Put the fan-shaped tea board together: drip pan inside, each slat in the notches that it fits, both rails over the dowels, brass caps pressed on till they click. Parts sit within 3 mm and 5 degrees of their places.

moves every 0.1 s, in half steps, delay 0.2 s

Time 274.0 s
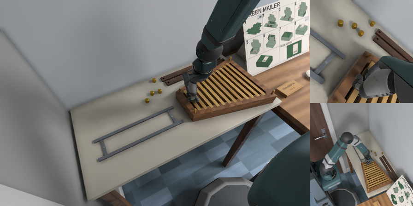C551 R532639359515588455467548581000t531562607i520542563m505542612e559501328

hold
Rt500504497
Rt500502498
Rt506501498
Rt509500498
Rt508500499
Rt505499500
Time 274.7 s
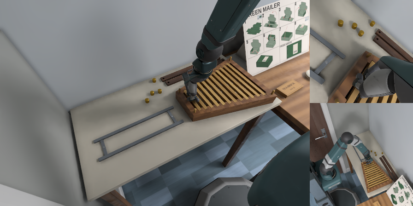C551 R532639359514588455467548582000t532563606i520542563m505542612e559501328

Rt499499502
Rt497499503
hold
Rt496500501
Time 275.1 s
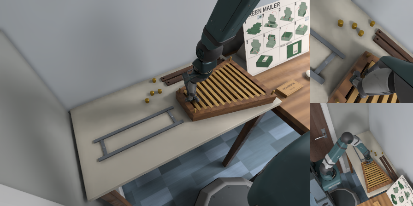C551 R532639359515588454467548581000t539563606i520541563m505542612e559501328

Rt495500500
Rt495498501
Rt497497501
Rt500497501
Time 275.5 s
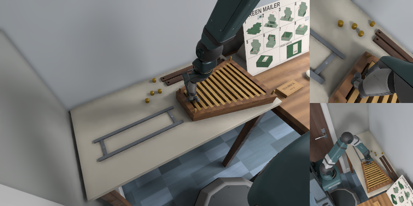C551 R532639359514588455467547582000t535563607i520541563m505542612e559501328

Rt501498500
R500498500t501501499
R500488500t501503498
R500474500t502503499
R500460500t502501501
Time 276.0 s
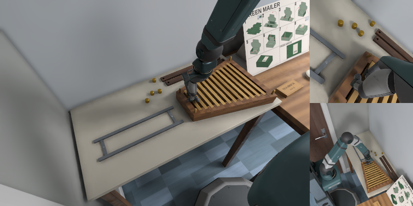C551 R532639359515588454467548581000t534560607i520541563m505542612e559501328

R502450499
R502448499
R500456500t501500501
R498468501
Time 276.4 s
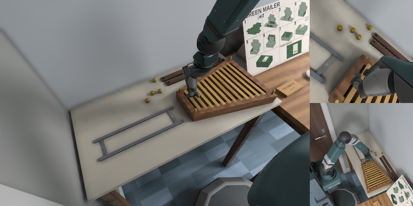C551 R532632359514588455467547582000t536562608i520541563m505542612e562496324

R498478501
R500488500
hold
hold
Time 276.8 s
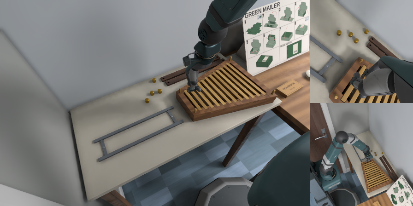C551 R532624359514588455467548582000t537562609i520541563m505542612e565491319

hold
B496500500
B483500500
B467500500
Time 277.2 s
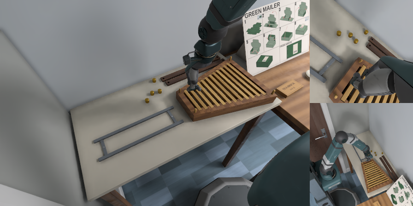C551 R532624359515588454467548581000t537562609i520541563m505542612e565491319

B457500500
B458500500
B468500500
B484500499
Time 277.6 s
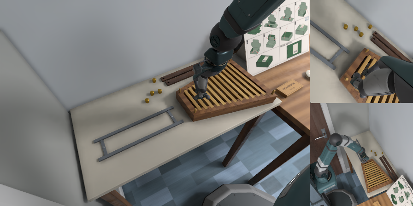C551 R539623347515588455467548581000t537562609i520541563m505542612e570491309

hold
hold
hold
hold
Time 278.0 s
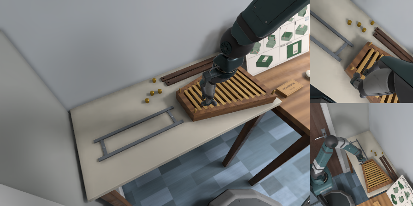C551 R542624342514588455467548582000t537562609i520541563m505542612e575491302

hold
hold
hold
Rt499495505i500496510m500499498
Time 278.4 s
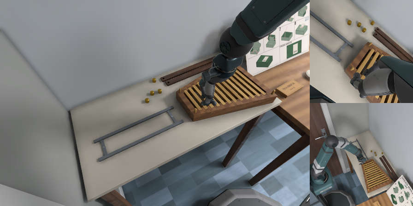C551 R542624342515588454467548581000t537562609i520541563m505542612e575491302

Rt495478513i500499537m500497491
Rt490451517i499527558m501497475
Rt483441510i497562550m501502468
Rt486449502i496561524m501505474
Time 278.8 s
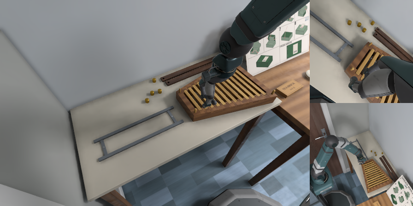C551 R542624342515588455467548581000t536548618i520536587m505539605e575491302

Rt488470497i496537502
Rt493486497i498515497m500502496
Ri499506498
hold
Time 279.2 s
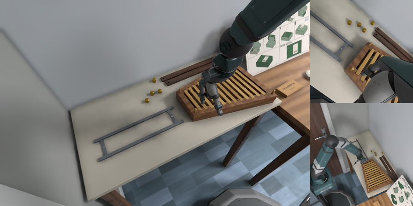C551 R542624342515588455467548581066t518491624i516601625m506543574e575491302

R500500507501500502500t499511501i499487501
R500500524504498502500t499513501i499489501
R501500546508498504500t500515501i500487501
R502502572513498505500t500512500i500488500
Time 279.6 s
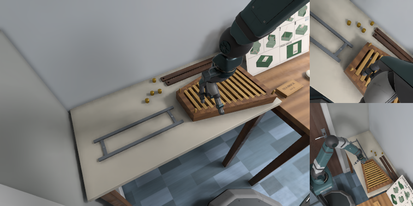C551 R542624343514588455467547582061t515494624i515597626m506543574e575491302

R503502591519496506500t500512500i500488500
R504502603522496507500t500513500i500489500
R503502608523496505500t500511500i500488500
R504502610523496505500t500510500i500489500
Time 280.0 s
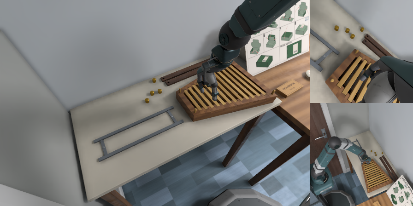C551 R542624359512593465463537585038t515510624i515582625m506544574e576494307

R504502610523496505500t500508500i500494500
R503502608525496504500t500499500i500497500
R504504610525496504500t500504499i500492499m500500498
R501504609525496504500t500501500i500498500m501500500
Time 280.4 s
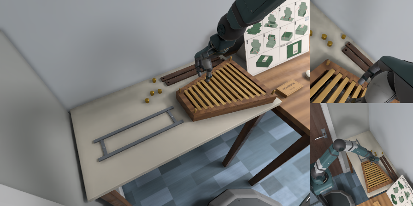C551 R542625386509598483459519589021t515521625i515572626m506543574e577502317

R502512604524498503500t500506499i500495499m500500499
R503524594521498502500t500501500i500503500m500500501
R503538577516498501500
R501550550510498500500m500500501
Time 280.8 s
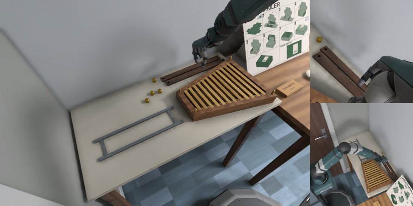C551 R542627406507600497457506590016t515524624i515567625m506543573e577509323

R501550529
R502538516
R501524509
hold
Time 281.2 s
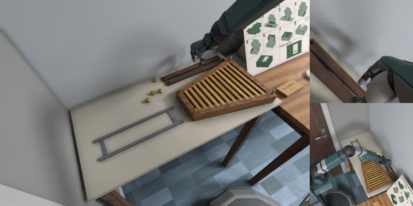C551 R543636416507600503456501590018t515524624i515570625m506543574e576521331

R500502500
hold
hold
R503512498500500500500
R508522497
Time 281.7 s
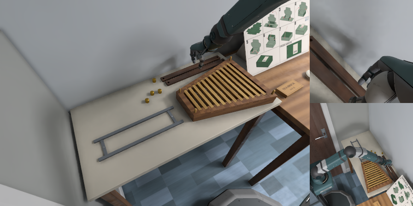C551 R543638417507600503456500590018t515523624i515570625m506543574e576523332

R508526497
R506522498502500499500
R504520499
R503520498
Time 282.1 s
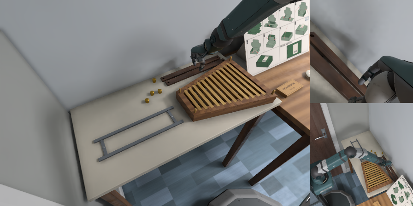C551 R544642416507600503457500590018t515523624i515570625m506543574e576525333

R503518498
R502512496
R503506493
R505502489
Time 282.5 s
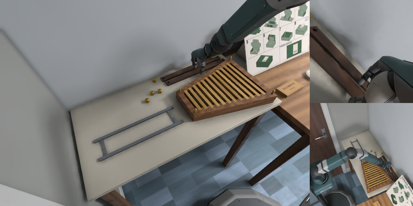C551 R544646416508600504456500590018t515523624i515570625m506543574e576528334

R505502489
R504500495
R500500500i499500500
R498500504
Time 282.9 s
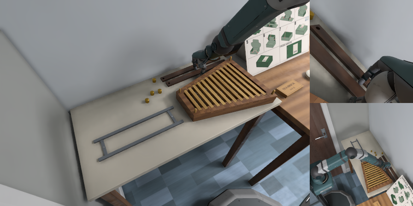C551 R545647414508600504456500590019t515523624i515571625m506543574e576527334

R496502505
R498504504
R500508503503500500500
R500508500506500501500
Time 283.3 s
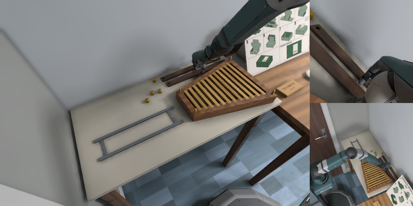C551 R545647414508600504456500590019t515523624i515571625m506543574e576528334

R500506500
hold
hold
Rt500504500i500495500
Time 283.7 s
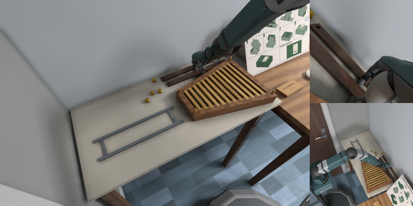C551 R545648415507600506456497590019t515523624i515571625m506543574e576528334

hold
Ri500495500
Rt500505500i500495500
Ri500495500
Rt500505500i500499500
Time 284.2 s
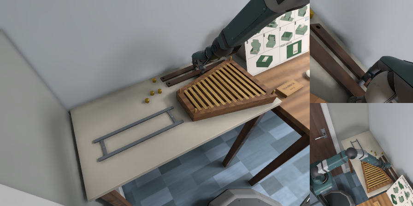C551 R545648415507600506456498590015t515525624i515566625m506543574e576528334

Rt501504499i501496499
Rt501508498i501492498m500500498
Rt501511497i502489497m500500497
Rm500500497
Rt501512497i501490497m500500497
Ri501490497m500500497
R500504500m500500497
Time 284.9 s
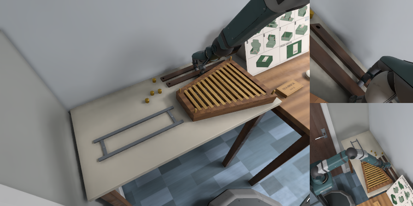C551 R545648415507600506456498590013t515526624i516563625m506544571e576528334

hold
Rm500500497
hold
R500496500
R500484500m500500497
R500470500
R500458500
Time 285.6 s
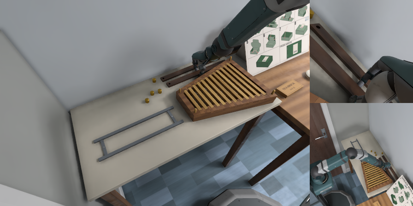C551 R545648415507600506456498590012t515526624i515563625m507544566e576528334

R500442500m500501499
R500428500
R503428490500498497500
R505436479502494496500
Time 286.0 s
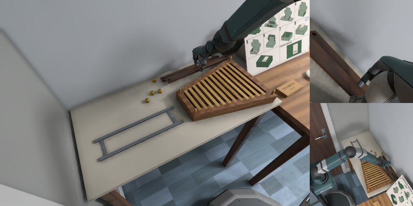C551 R545637415507600506456497590013t515526624i515563625m507544563e577519330

R509454461501488492500
R513472446504484488500
R514484441504482488500
R513488446504484488500
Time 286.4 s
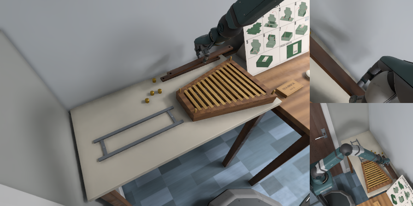C551 R546626411510599508452498588013t515526624i515563625m507545563e579511325

R511492460501488492500
R506494474501492494500
R502498486
R501498494499498498500
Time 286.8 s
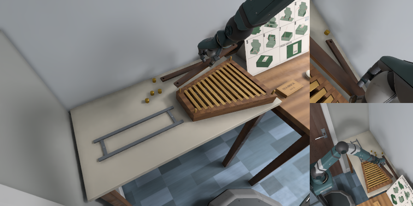C551 R549623400516598512442499582013t515526624i515563625m507545563e580503319

hold
hold
R502506503502498499500
R503510505
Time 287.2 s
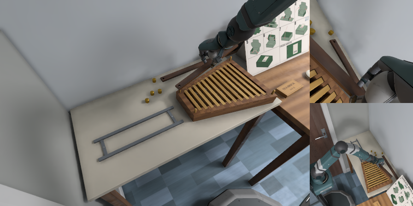C551 R550623398518598513440500580013t515526624i515563625m507545563e580502318

R502512503
R501510502
R500508500
R500506500
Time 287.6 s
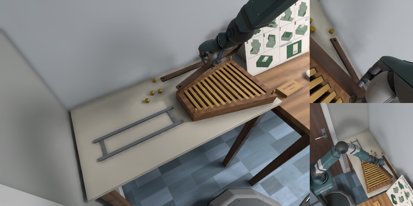C551 R550625399518597513440500580013t515526624i515563625m507545563e580503319

R500506500
R500508500
R500512500
R502516499
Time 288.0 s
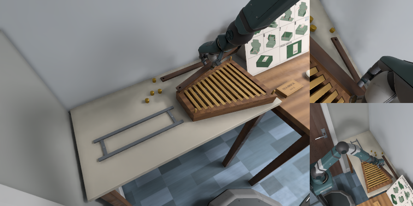C551 R550626399518597514440500580013t515526624i515563625m507545563e580504320

R503518500
R503518500
R500512500
hold
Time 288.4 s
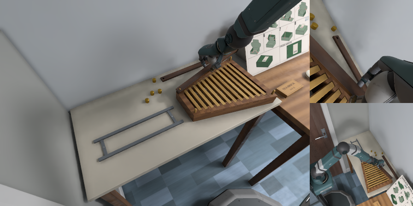C551 R550629399518597513440500580013t515526624i515563625m507545563e579506322

hold
hold
R501502502
R501506502
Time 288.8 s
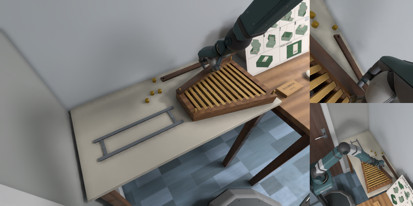C551 R550631399518597514440500580013t515526624i515563625m507545563e579507323

R503510500
R503512500500500500500
R501512502
R501510502
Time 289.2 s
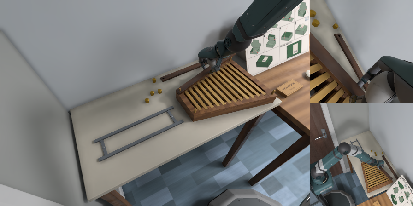C551 R551633399518597513440500580013t515526624i515563625m507545563e579509323

R500510500
R500512500
R500512500
R501510502
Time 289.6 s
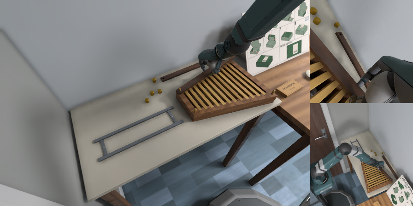C551 R551635399518597514440500580013t515526624i515563625m507545563e579510324

R500506500
hold
hold
hold
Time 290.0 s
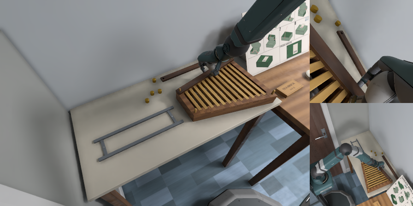C551 R551637399518597514440500580013t515526624i515563625m507545563e578511325

Rt501506499i501495499
Rt499500500i500499500
Rt500498500i500502500
Rt500496500i500504500
hold
Ri500504500m500500501
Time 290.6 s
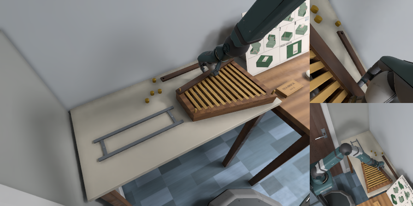C551 R551637399518597514440500580015t515524624i515564626m507545563e578511325

Rt500501500i500503500m500499505
Rm500500506
Rm500500506
Ri500501500m500500506
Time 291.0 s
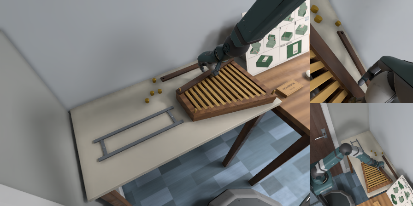C551 R551637399518597514440500580020t515522624i515569626m507544565e578511325

Rm500500502
Rm500500502
Rm499500502
R501492502
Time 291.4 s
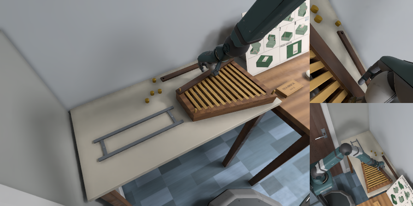C551 R551637399518597514440500580019t515523624i515571626m507544572e578511325

R501478502m500500502
R497460510500502503500
R489446523496506505500
R478452545494514509500
R468474569490520514500
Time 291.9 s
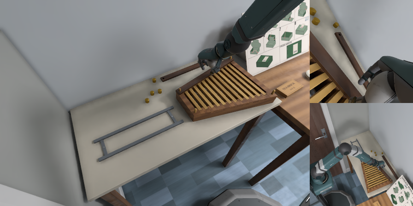C551 R551633400518597513440500580019t515523624i515571626m506544574e579509324

R463502580490522514500
R466526573492518513500
R474542553497512510500
R483548534
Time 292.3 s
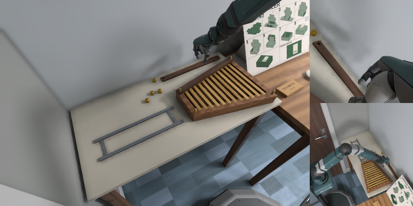C551 R544627412511599505451501587019t515523624i515571626m507544574e578513326

R489544520501502502500
R494532512
R496518505
R498508501
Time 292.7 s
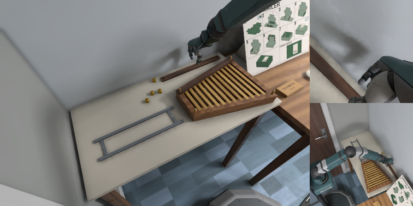C551 R540636421507600503456501590019t515523624i515571626m507544574e575525332

hold
hold
R500508503504500502500
R498516504510500503500
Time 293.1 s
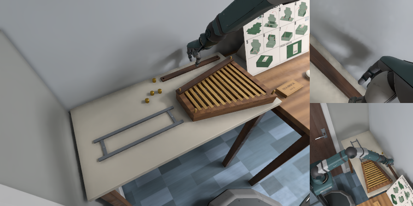C551 R539638421507600503456500590019t515523624i515571626m507544574e575527333

R497522507513500505500
R496524508516500506500
R497524507513500505500
R498520504510500503500
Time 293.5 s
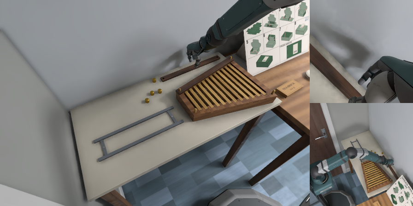C551 R539642423504599510456492590019t515523624i515571626m507544574e575530334

R500518503
R498518501
R500516500
R500512497497500500500
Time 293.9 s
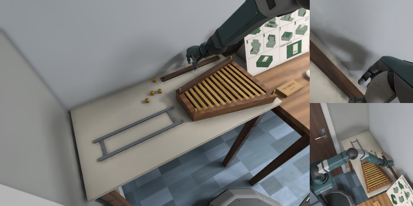C551 R538646424502599516456487589019t515523624i515571626m507544574e574533335

hold
R502506499496500498500
R502506499493500497500
R500506497493500497500t501498501
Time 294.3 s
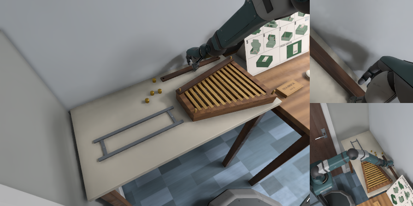C551 R538647424502599515456488589018t515524624i515571626m507544574e574534336

R502506496493500497500
Rt501496501
R502506496494500499500
R502506496493500497500t500494501
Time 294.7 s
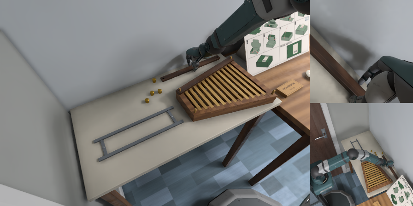C551 R539648423504599510456493590016t515527624i515571626m507544574e574535336

Rt500493501
R502506496496500498500
Rt500493501
hold
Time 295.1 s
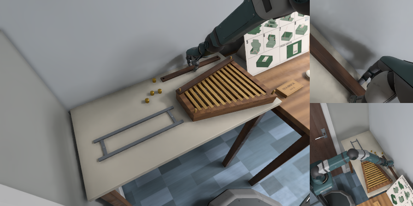C551 R539648423505600507456496590017t515526624i515571626m507544574e574535336

Rt501493501
hold
Rt500502501i500494500
Rt500504500
Rt500506500i500494500
Rt500507500i500493500
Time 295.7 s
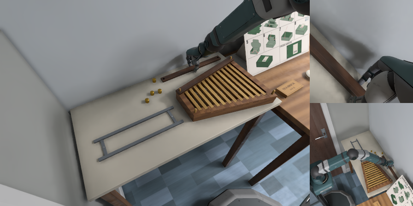C551 R539648422506600506456497590016t515525625i515567626m507544574e574535336

Ri500498500
Rt500504499i500496499
Rt501508497i501493497m500500498
Rt501512496i502489496m500500497
Rt501513497i502489497m500500497
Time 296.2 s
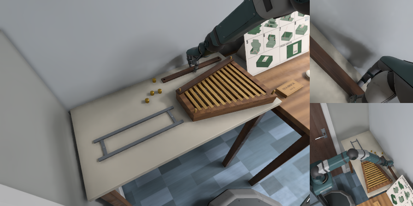C551 R539648422506600506456497590014t515526626i515565626m507544574e574535336

Rt501513497i501491498m500500497
Rm500500497
Rm500500497
Rm500500497
